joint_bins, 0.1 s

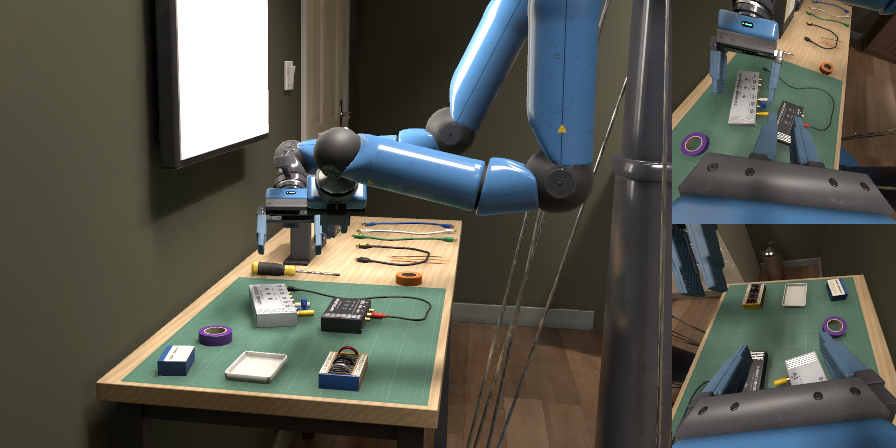R joints -2 17 69 51 -94 81, 502 -26 151, -15 76 -63, 98 20 0, 94. L joints -2 -10 112 49 -87 107, 407 38 209, 15 -76 -63, -98 -20 0, 21. Torso joints 772. Base. Camera 169 1394 481, 17 -97 -19, -98 -17 1

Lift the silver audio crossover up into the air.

128 128 127 128 129 127 255 128 128 127 128 129 127 58 121 128 128 128
